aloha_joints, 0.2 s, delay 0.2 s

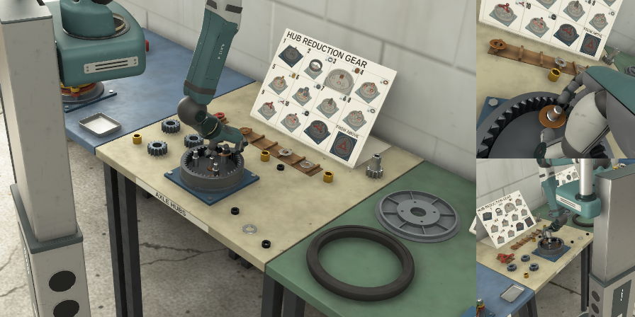R joints -14 90 112 -61 25, 417 115 55, 3 27 -96, 99 -11 -1, 29, tips 16 16 107, 16 77 107, 6 44 70. Torso joints 969. Base. Camera -263 -1368 1084, 37 76 -54, 91 -42 3
[-0.236, 1.572, 1.946, -1.066, 0.440, 0.30, 0.016, 0.016, 0.107, 0.016, 0.077, 0.107, 0.006, 0.044, 0.070, 0.969, 0.000, 0.000, 0.000]

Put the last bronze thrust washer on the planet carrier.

[-0.233, 1.541, 1.982, -1.070, 0.438, 0.30, 0.016, 0.016, 0.107, 0.016, 0.078, 0.107, 0.006, 0.044, 0.073, 0.970, 0.000, 0.000, 0.000]
